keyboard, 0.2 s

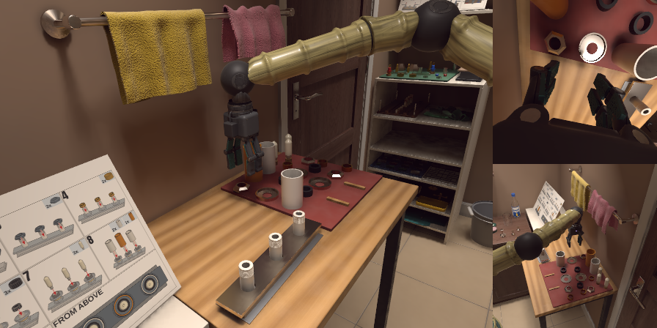R -27 360 804, 1 100 0, 72 -1 -69, 63. Camera 1315, -2 41 91, 100 6 0

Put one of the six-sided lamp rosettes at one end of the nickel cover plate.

> a8 f16 w40 e1
